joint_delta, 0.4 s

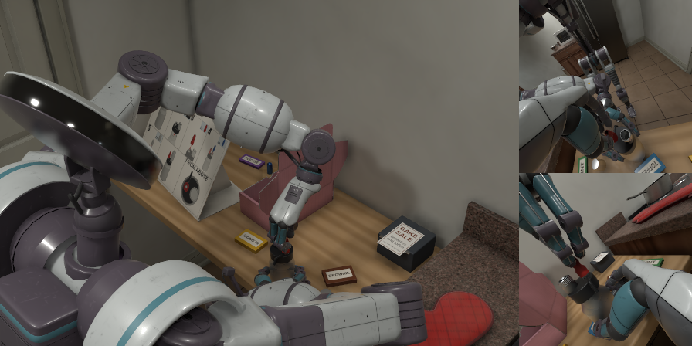R joints 80 15 -124 108 -12 -100 -162, 585 104 68, 73 56 -38, 61 -79 0, 59, tips 21 16 153, 29 96 155, 6 96 154. L joints 108 31 -112 92 124 -84 -112, 587 91 202, 6 7 -100, 97 22 7, 17, tips 21 -38 153, 33 -76 155, 9 -74 154. Torso joints 542. Base. Camera -280 -701 1299, 56 57 -60, 69 -72 -3

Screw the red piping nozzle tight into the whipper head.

R501500501502499499500485t504534493i500478496m500489498 L517612487581521769895503t500499500i500497500m500497500 B500500500
